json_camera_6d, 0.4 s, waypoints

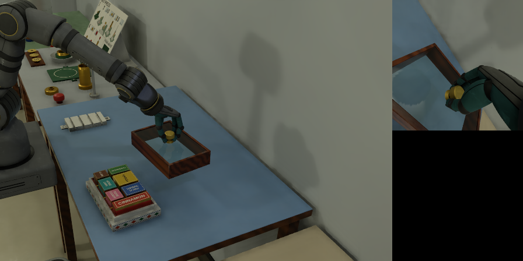R -75 20 1211, 3 91 42, 82 -26 51, 13, tips 13 26 104, 20 52 105, 5 51 105. Base. Camera 771, 3 -87 -50
{"arm": {"position": [-0.075, 0.020, 1.211], "rotation": [-0.571, -0.333, 0.751, 0.821, -0.262, 0.507], "gripper": 0.013, "thumb": [0.013, 0.026, 0.104], "index": [0.020, 0.052, 0.105], "middle": [0.005, 0.051, 0.105]}, "base": [0.000, 0.000, 0.000]}

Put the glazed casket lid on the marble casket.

{"arm": {"position": [-0.160, 0.060, 1.132], "rotation": [-0.523, -0.352, 0.776, 0.852, -0.232, 0.469], "gripper": 0.000, "thumb": [0.014, 0.036, 0.101], "index": [0.019, 0.046, 0.103], "middle": [0.005, 0.048, 0.104]}, "base": [0.000, 0.000, 0.000]}
